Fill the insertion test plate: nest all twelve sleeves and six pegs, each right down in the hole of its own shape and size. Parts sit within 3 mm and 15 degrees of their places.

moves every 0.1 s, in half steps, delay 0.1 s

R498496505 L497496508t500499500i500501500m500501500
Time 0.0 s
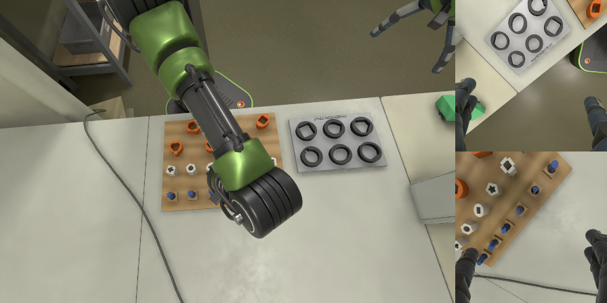C569 R494630278500600500574500432126t500425646i512574647m488574647e465546337 L594598352500600500426500568126t500575645i512426647m488426647e560504403

R500498504497500499500 L493504503499498498500t500491500i500509500m500509500
R502502504494502496500 L488514497498494496500t500488500i500512500m500512500
R504506505485504492500 L474534486497486493500t500489500i500511500m500511500
R508508507478506486500 L460556477494478487500t500489500i500511500m500511500
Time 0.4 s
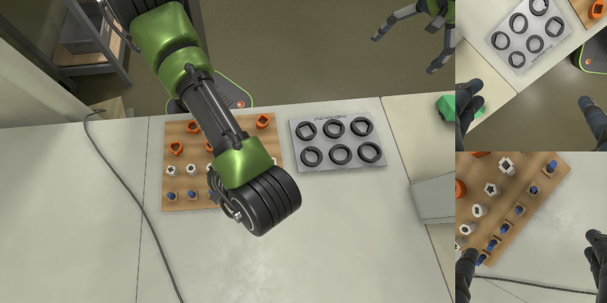C569 R495630278501600498573498432126t500425646i512574647m488574647e464547338 L593599351501600500425501566112t500565646i512436647m488436647e559505403

R507506510474506483500 L452566474494474487500t500489500i500511500m500511500e454596515
R506500513476506482500 L449558482495474489500t500489500i500511500m500511500e447622529
R502494514480504485500 L452548492494478492500t500489500i500511500m500511500e451624536
R502492514481504487500 L454540495495480494500t500489500i500511500m500511500e458580528
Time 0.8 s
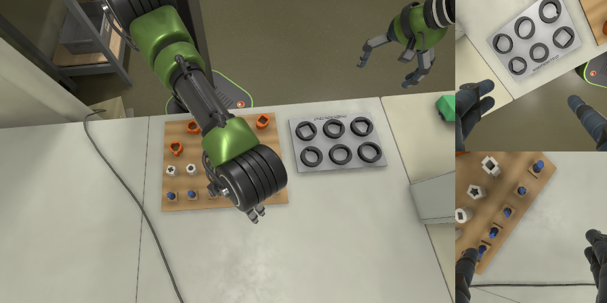C569 R496631279510598484570482431126t500425646i512574647m488574647e459557348 L586610346508600499416507554087t500552646i512449647m488449647e553519405

R501488517481504487500 L449544495495478494500t500489500i500511500m500511500e462562522
R498480525474506483500 L429554500495470494500t500489500i500511500m500511500e448582535
R495464536469508477500 L407562508493464494500t500497500i500503500m500503500e432604554
R490448549465510472500 L389560521493460494500t500499500i500501500m500501500
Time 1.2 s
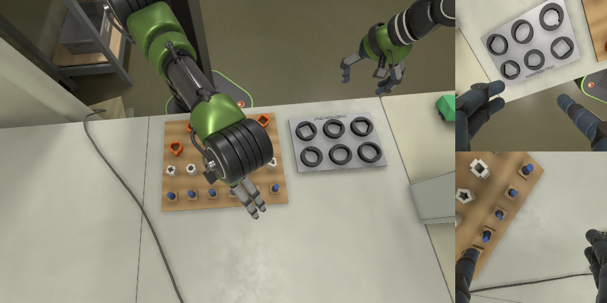C569 R496629281518594472565467432126t500425646i512574647m488574647e454564357 L576619345512599498410512541061t500539646i512462647m488462647e545535410

R483430559464510470500 L381552534492460497500t500497499i500502499m500502499
R479414567464510470500 L379542548494462501500t500490498i500508499m500508499
R476402571464510470500 L381532558495464504500t500499500i500501500m500501500
R473396574467508471500 L384522563497466508500t500500501i500501500m500501500
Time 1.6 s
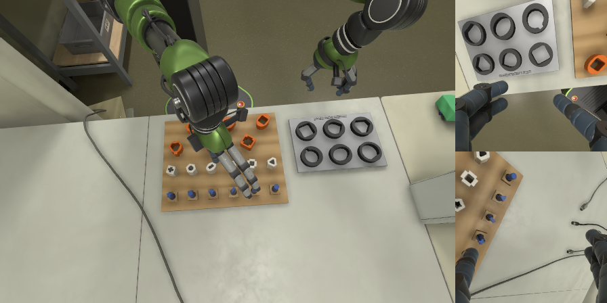C569 R494617291531582451554443438126t500425646i512574647m488574647e442572377 L556628350515599497403515519051t500534645i512466646m488466646e530555424

R470392574469508472500 L387512571498466510500t500503501
R469390574474506473500 L390504576499468512500
R470390572475506474500 L394496581499472512500
R470396567478504477500 L402488579501476513500
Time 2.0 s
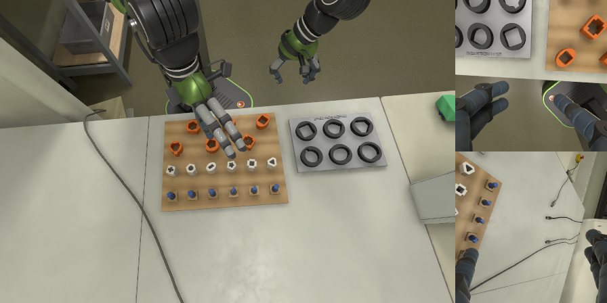C569 R489598303541566437540425447126t500425646i512574647m488574647e430574396 L536630362510600499400510499054t500536646i512465646m488465646e519567442

R473408559482504480500 L417486572501480511500
R479430545486504484500 L438486556502484510500
R486452531491502491500 L459490539502490508500
R494474516 L479494521
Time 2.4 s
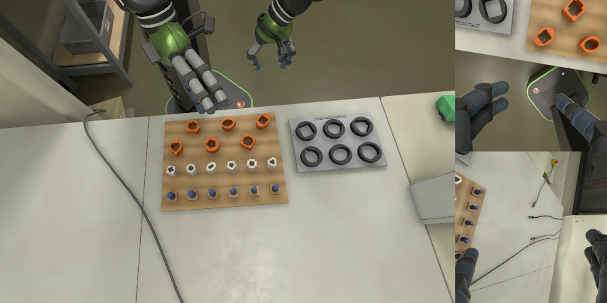C569 R484583312546554429530416455126t500425646i512574647m488574647e422573408 L522628373504600500401504487054t500537646i512465646m488465646e512572457

hold
R499498503499500498500
hold
hold
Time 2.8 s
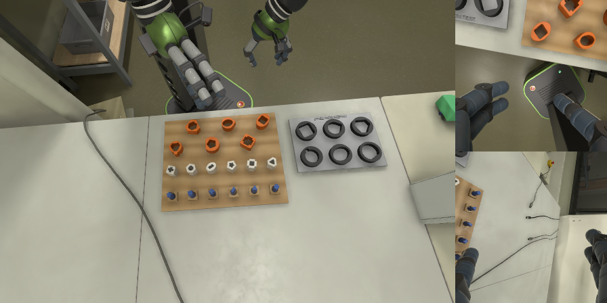C569 R484581313546553429529415456126t500425646i512574647m488574647e421573410 L521627375502600500401502486054t500537646i512465646m488465646e511573460

hold
hold
hold
R501498502
L499498503
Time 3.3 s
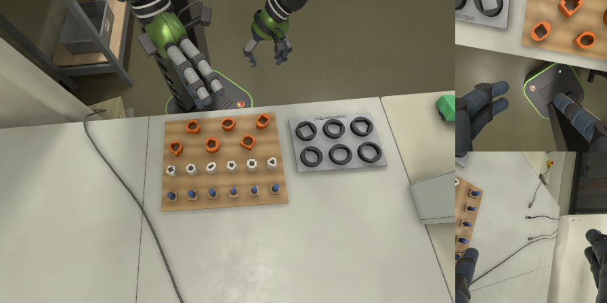C569 R484581313546553429528415456126t500425646i512574647m488574647e420573411 L521627375502600500401502486054t500537646i512465646m488465646e511573460

hold
hold
R497498504
hold
hold
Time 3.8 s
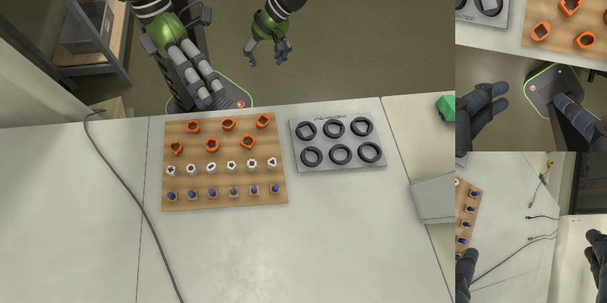C569 R484581313546553429528415456126t500425646i512574647m488574647e420573411 L521627375502600500401502486054t500537646i512465646m488465646e511573460

B500500496
B501501487
R499498503 B502502475
B503502464
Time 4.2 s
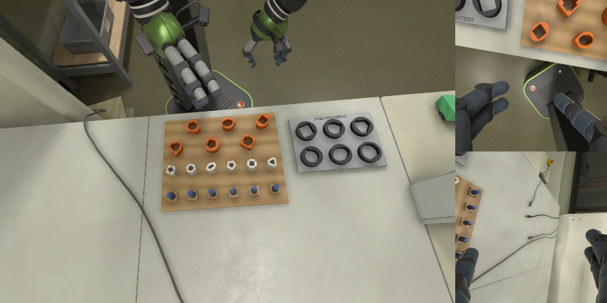C569 R482581313545553428528415455126t500425646i512574647m488574647e420573411 L520627374502600500401502487054t500537646i512465646m488465646e511573459

B503503453
B504504443
B505504435
B505504429
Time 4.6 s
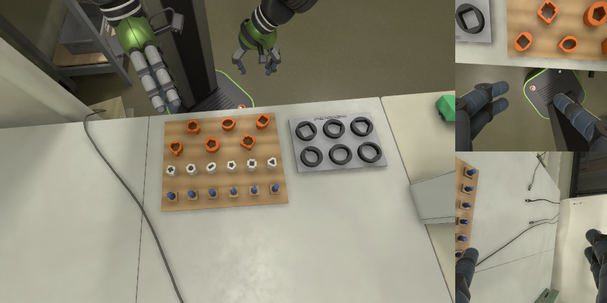C569 R466581310536553423522415452126t500425646i512574647m488574647e417573416 L511627366502600500400502501054t500537646i512465646m488465646e513573451

B505504424
B506505421
B506505420
B506505420
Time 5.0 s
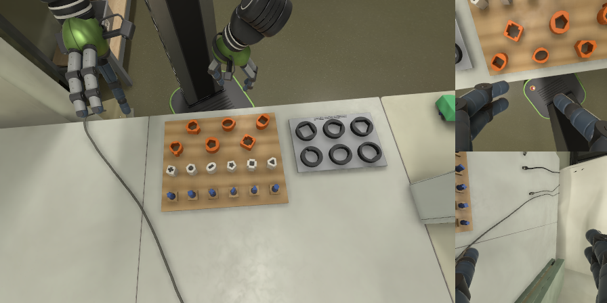C569 R438581310518553417511415449126t500425646i512574647m488574647e413573424 L494627355502600500403502522054t500537646i512465646m488465646e515573438

B505504423
B505504428
B505504435
B504504442
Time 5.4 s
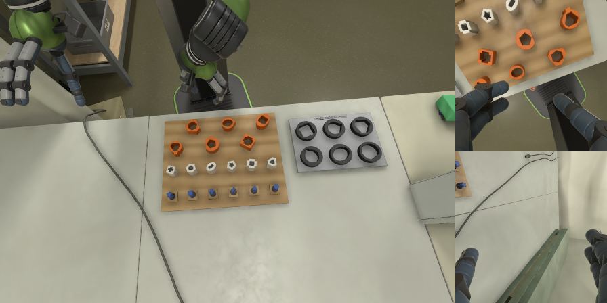C569 R410581317499553415499415447126t500425646i512574647m488574647e412573434 L475627348502600499410502544054t500537646i512465646m488465646e514573424

B503503451
B503502462
B502502474
B501501486
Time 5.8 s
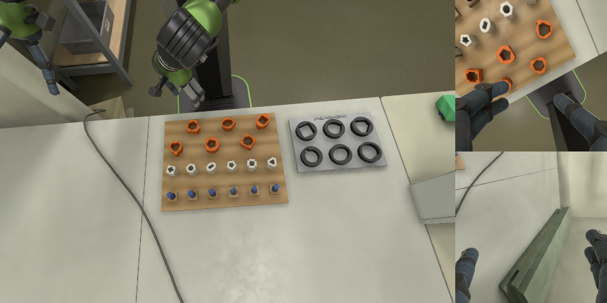C569 R393581325486553416491415448126t500425646i512574647m488574647e412573440 L462627346502600499417502556054t500537646i512465646m488465646e512573415

hold
hold
hold
R501502502 L501502502
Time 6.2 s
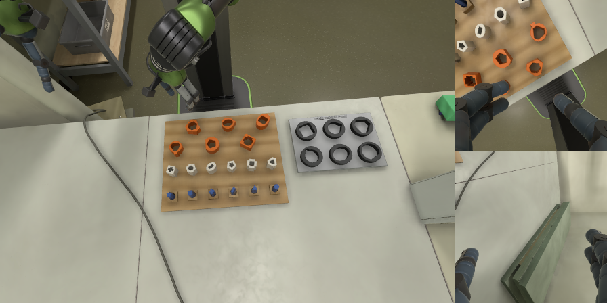C569 R390581326484553416490415448126t500425646i512574647m488574647e412573441 L460627345502600499419502558054t500537646i512465646m488465646e511573413

R501510502e499512498 L501512502e499512498
R501524502e499528498 L501526502e499526498
R501540502e500542500 L501540502e500542500
R501554502e501548502 L501554502e500548500
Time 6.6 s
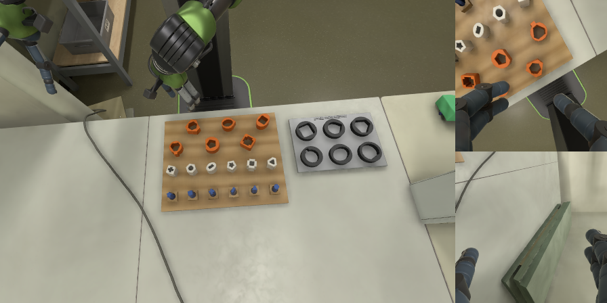C569 R390583326484553416490415448126t500425646i512574647m488574647e412574441 L460630345502600499419502558054t500537646i512465646m488465646e511574413

R501560502e501550506 L501560502e500550500
R502558504e500550504 L501558502e500552500
R502554504e501552502 L501552502e500552500
R502550504e500552500 L501550502e500552500
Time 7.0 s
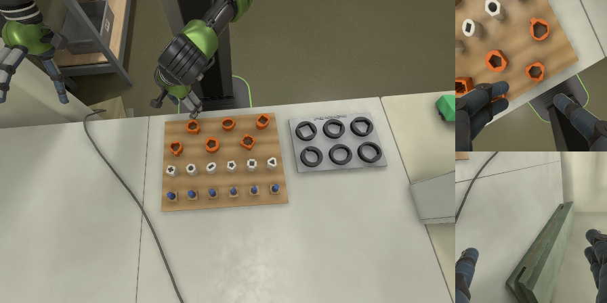C569 R390594326484553416490415448126t500425646i512574647m488574647e412582441 L460640345502600499419502558054t500537646i512465646m488465646e511583413

R501550502e500552500 L501550502e500552500
R501550502e500552500 L501550502e500552500
R501550502e499552498 L501550502e500552500
R501548502e499552498 L501550502e500552500
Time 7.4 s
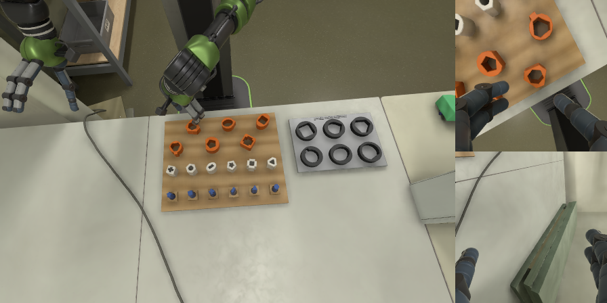C569 R390603326484553416490415448126t500425646i512574647m488574647e412591442 L460649345502600499419502558054t500537646i512465646m488465646e511592413

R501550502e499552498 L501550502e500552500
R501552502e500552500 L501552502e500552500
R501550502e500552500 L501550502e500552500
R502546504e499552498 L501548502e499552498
